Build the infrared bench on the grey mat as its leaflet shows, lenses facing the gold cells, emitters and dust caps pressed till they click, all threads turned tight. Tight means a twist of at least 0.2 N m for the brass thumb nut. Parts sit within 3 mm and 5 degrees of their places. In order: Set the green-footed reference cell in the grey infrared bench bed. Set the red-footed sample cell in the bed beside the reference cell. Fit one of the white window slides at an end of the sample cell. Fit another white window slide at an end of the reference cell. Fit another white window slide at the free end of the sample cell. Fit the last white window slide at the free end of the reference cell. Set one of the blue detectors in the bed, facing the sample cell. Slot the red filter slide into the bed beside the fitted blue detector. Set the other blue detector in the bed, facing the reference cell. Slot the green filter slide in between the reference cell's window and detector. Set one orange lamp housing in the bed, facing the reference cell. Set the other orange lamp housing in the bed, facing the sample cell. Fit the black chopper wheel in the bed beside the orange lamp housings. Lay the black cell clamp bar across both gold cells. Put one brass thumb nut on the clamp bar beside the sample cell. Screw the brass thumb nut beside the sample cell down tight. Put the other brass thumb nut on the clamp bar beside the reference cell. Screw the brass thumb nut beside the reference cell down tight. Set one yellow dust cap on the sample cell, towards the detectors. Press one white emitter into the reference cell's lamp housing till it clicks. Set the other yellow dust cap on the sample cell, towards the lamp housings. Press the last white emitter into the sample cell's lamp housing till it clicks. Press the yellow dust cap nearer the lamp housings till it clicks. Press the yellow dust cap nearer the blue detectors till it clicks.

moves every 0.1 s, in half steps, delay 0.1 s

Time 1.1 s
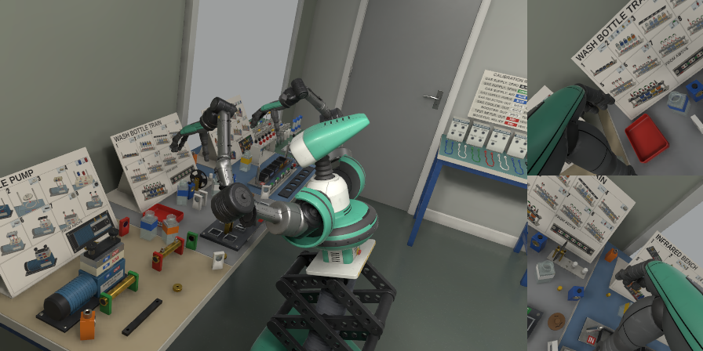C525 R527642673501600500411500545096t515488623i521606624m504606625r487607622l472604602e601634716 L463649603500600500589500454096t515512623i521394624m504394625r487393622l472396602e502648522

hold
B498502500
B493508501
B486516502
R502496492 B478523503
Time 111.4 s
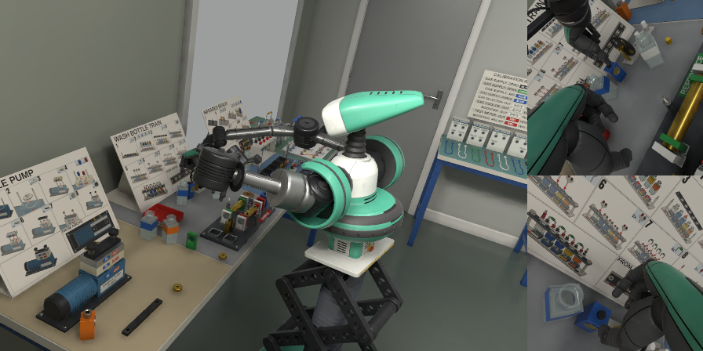C525 R458695648501600499411501545026t515518624i515575625m506543574r490540566l479539559e563631647 L489686602499600500555500417025t515481624i515426625m506456574r490460566l479461559e488614500

R501500502 L500498500500500500500
hold
hold
R504518501500502500500
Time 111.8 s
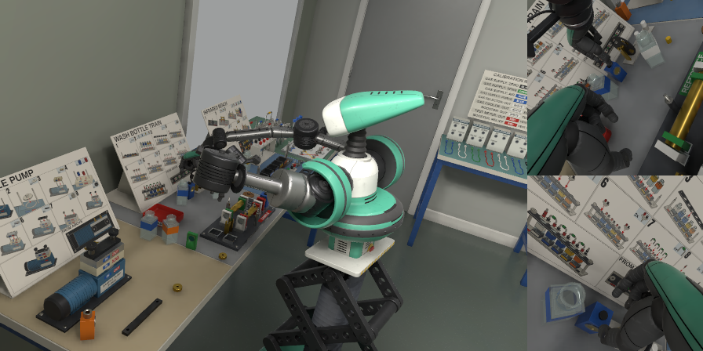C525 R458695648500600500410500545026t515518624i515575625m506543574r490540566l479539559e563631647 L488686602499600500555500417025t515481624i515426625m506456574r490460566l479461559e488614500

R508536502
R506544500502502501500
R502538501
R501524498
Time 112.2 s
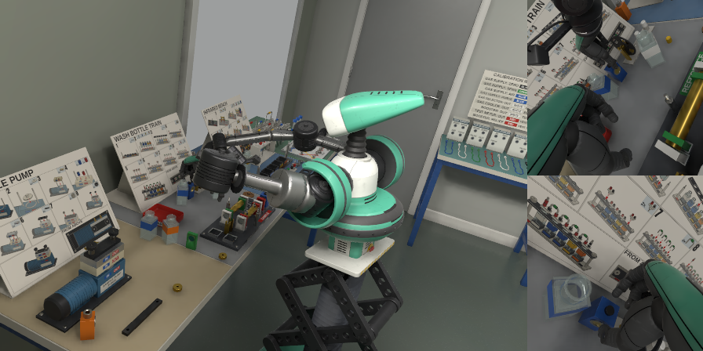C525 R458703648500600500411500546026t515518624i515575625m506543574r490540566l479539559e563635647 L488686602499600500555500417025t515481624i515426625m506456574r490460566l479461559e488614500

hold
hold
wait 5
R501498502t501505500i500495500
Rt501510500i500490500
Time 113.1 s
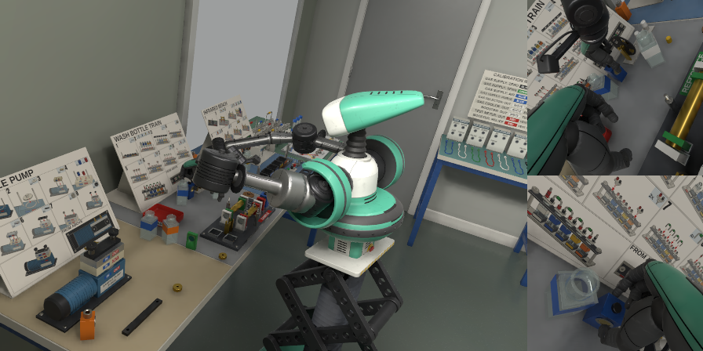C525 R458704648500600500411500546026t515518624i515575625m506543574r490540566l479539559e563635647 L488686602499600500555500417025t515481624i515426625m506456574r490460566l479461559e488614500

R500498500t500505500i500495500m500500499
Rt500499500i500499500m500501500
Rt500504499i500494498
Rt501513497i502485496m500500498r500501498l501501498
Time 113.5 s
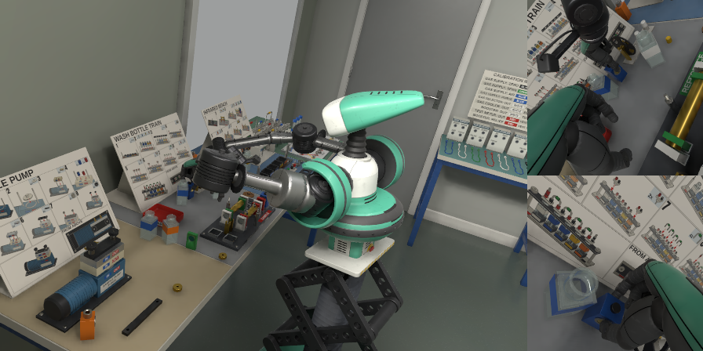C525 R458704648500600500411500546018t515524624i515569625m506544574r490540566l479539559e563635647 L488686602499600500555500417025t515481624i515426625m506456574r490460566l479461559e488614500

Rt502521494i503478493m500500497r500500497
Rt502521494m500500497r500500497l501500497
Rt502521494m500500497r500500497l500500497
Rm500500497r500500497
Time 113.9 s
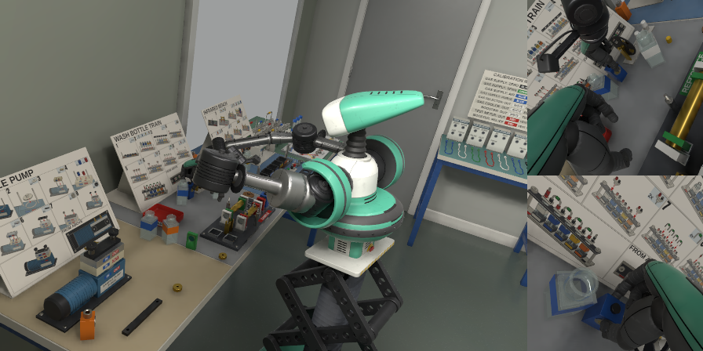C525 R458704648500600500411500546015t515525624i515566625m506544571r490540563l479539557e563635647 L488686602499600500555500417025t515481624i515426625m506456574r490460566l479461559e488614500

Rm500500497r500500497l500500498
Rm500500497r500500497l500501498
hold
Rm500500497r500501498l500501498
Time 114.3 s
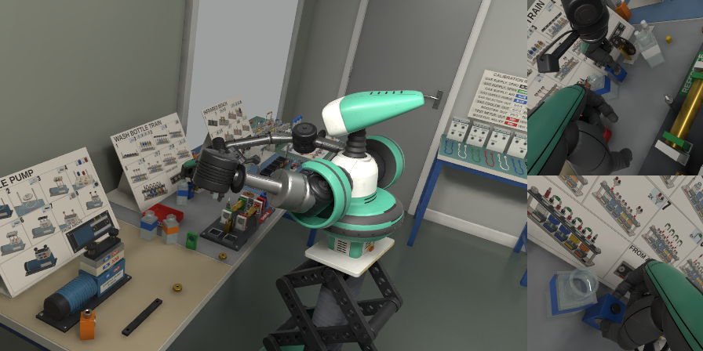C525 R458704648500600500411500546015t515525624i515567625m506544567r490540559l479540553e563635647 L488686602499600500555500417025t515481624i515426625m506456574r490460566l479461559e488614500

R500484500
R500458500m500500497r500501498l500501498
R508426500500506500500e511452514
R523402499498516499500e519430520
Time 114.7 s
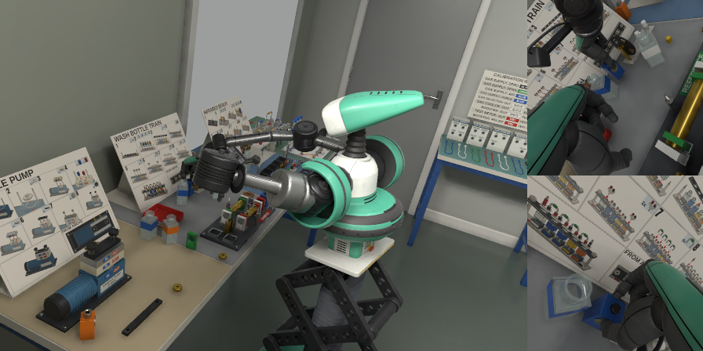C525 R460694648500600500412500548015t515525624i515566625m506544563r490541557l478542551e564631648 L488686602500600500555500417025t515481624i515426625m506456574r490460566l479461559e488614500

R544394501498528499500m500501499r499502499
R565402501500542500500
R579422503500554500500
R585442503499560498500
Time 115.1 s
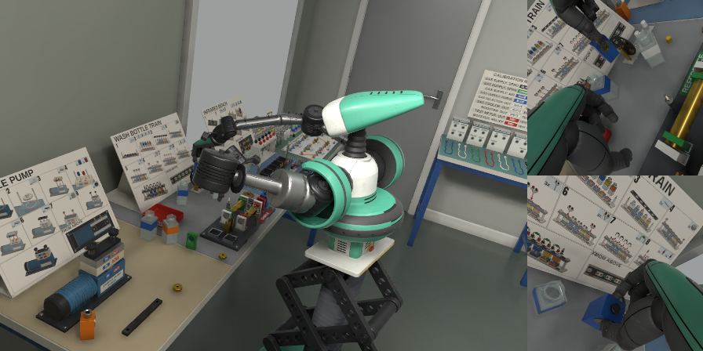C525 R473676649499600500432499574016t515525624i515566625m506545562r490543556l478542551e571615654 L488686602500600500555500417025t515481624i515426625m506456574r490460566l479461559e488614500

R587460501499560498500e532452512
R589474502499560498500e527458508
R589484504501560498500 Le499506498
R589492504499560498500
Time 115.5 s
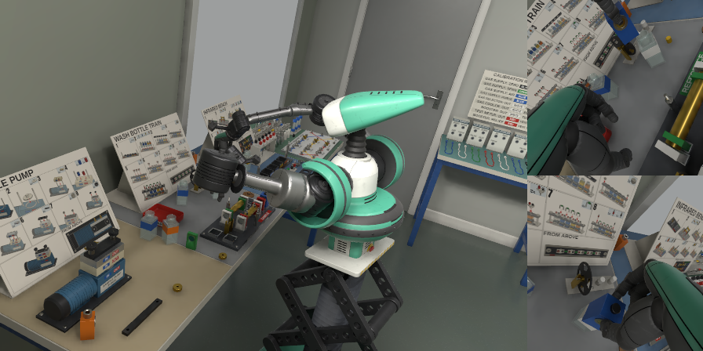C525 R490671649499600500464500593016t515525624i515566625m506545562r490543556l478542551e578606657 L488686602499600500555500417025t515481624i515426625m506456574r490460566l479461559e488615499

R589504504499562498500
R587512503499562498500
R587526501499560498500e513502512
R589540502499560498500e514506515
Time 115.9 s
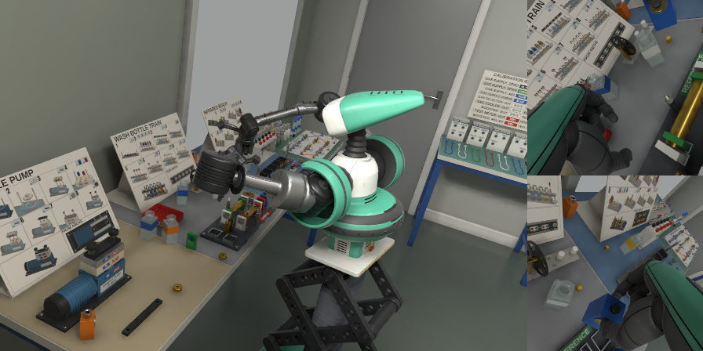C525 R508673650499600499507501600016t515525624i515566625m506545562r490543556l478542551e582605660 L488686602499600500555500417025t515481624i515426625m506456574r490460566l479461559e488615499

R580560503501556498500e507522517
R566582503501546498500e501536517
R544590501499530498500e491538510
R519576499e487534502
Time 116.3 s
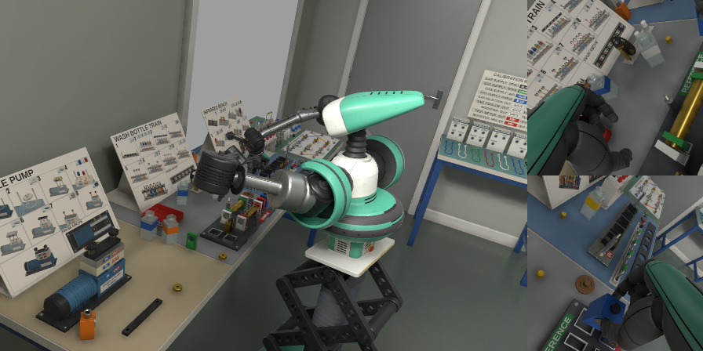C525 R522689650499600500539501592016t515525624i515566625m506545562r490543556l478542551e582611663 L489686602500600500555500417025t515481624i515426625m506456574r490460566l479461559e488616499

R504546499e489526501
R502518499e496512501
R502504499500500500500 L502502499
hold
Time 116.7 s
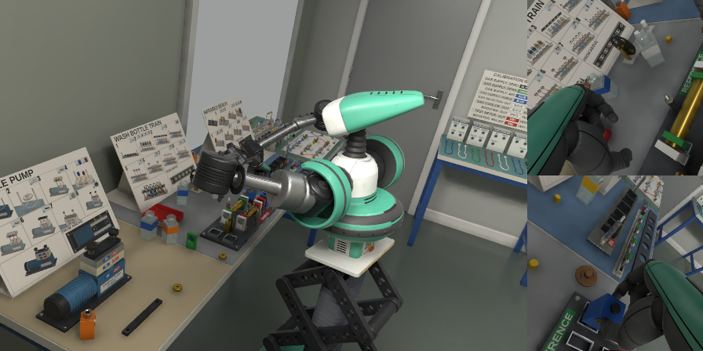C525 R522695650500600499540501592016t515525624i515566625m506545562r490543556l478542551e581615663 L489686602499600500555500417025t515481624i515426625m506456574r490460566l479461559e488616499

hold
R500500500
R502506499501502498500
R502510499
